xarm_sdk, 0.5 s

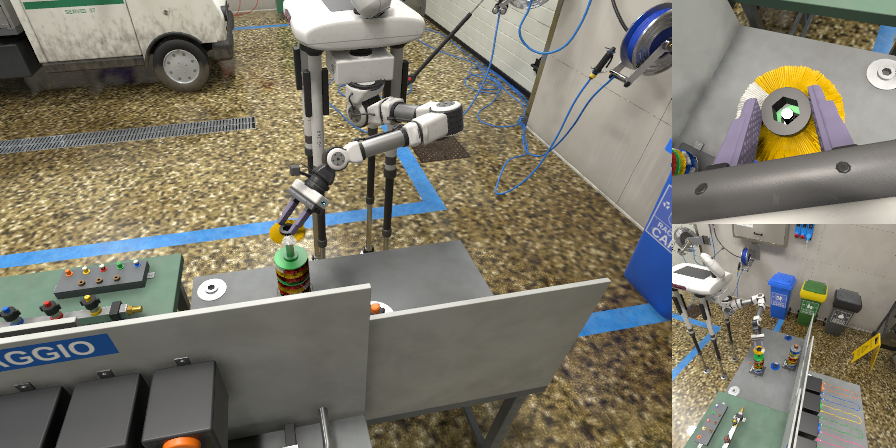R 715 -343 345, 38 -69 -61, -88 -48 -1, 42. Base. Camera 1588 -380 1079, -75 15 -65, 21 98 -2
arm.set_servo_cartesian([714.9, -343.1, 345.1, -179.4, -52.1, -61.8])
arm.set_gripper_position(326)
base.move(0.0, 0.0, 0.0)

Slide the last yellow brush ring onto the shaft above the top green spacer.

arm.set_servo_cartesian([714.6, -342.6, 301.7, -179.4, -52.1, -61.8])
arm.set_gripper_position(249)
base.move(0.0, 0.1, 0.0)
